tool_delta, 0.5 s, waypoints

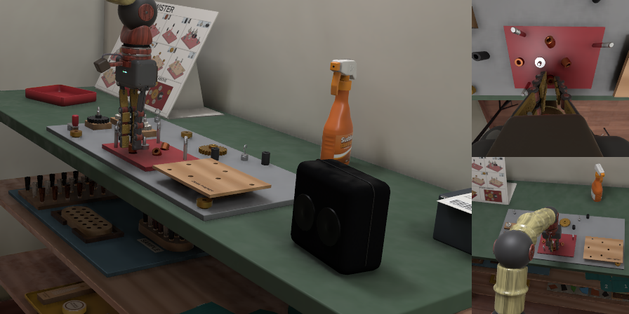R -199 380 1493, 0 100 -1, 63 -1 -78, 16. Base. Camera 435, 2 26 97, 100 -7 0

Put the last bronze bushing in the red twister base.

R500500506500500500492 B500500500
